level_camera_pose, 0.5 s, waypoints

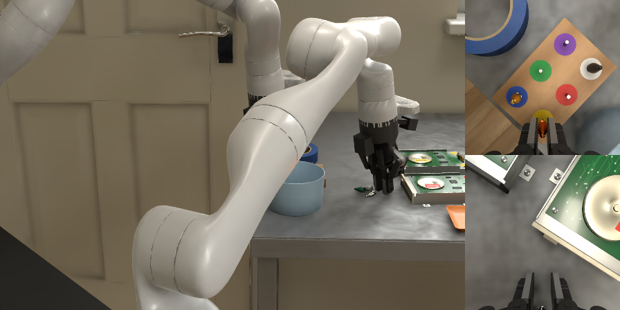R 299 606 1426, 15 98 10, 55 0 -83, 16. L 80 564 1477, 13 98 12, 67 0 -75, 9. Camera 633, 0 36 93, 100 1 0
R575651606515598510555500417016 L520641619513598512567500425009

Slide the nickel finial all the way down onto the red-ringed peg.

R570652603515598510555500417016 L520644619513598512567500425006
